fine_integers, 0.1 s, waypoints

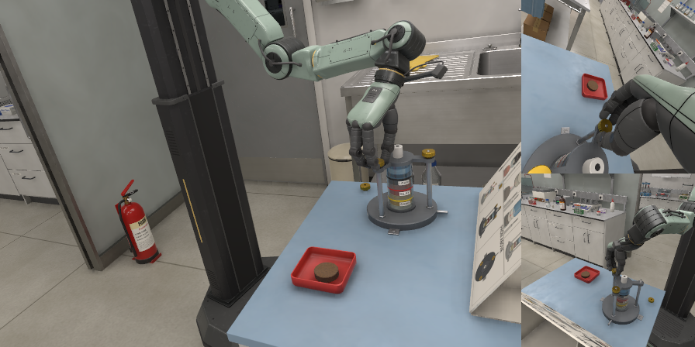R 661 -139 170, 0 0 -100, -31 -95 0, 22, tips 19 35 148, 32 76 150, 9 77 149, -13 52 68. Base. Camera 1067 -914 562, -65 65 -40, 75 64 -19
66088,-13883,16967,30988,-4955,32,2235,1874,3480,14848,3151,7572,15036,855,7678,14932,-1344,5220,6757,0,0,0

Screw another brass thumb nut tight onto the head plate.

66096,-13883,17297,31039,-4877,8,2677,1875,3083,14848,3102,7969,15036,853,8085,14932,-1342,5160,6750,15,0,0
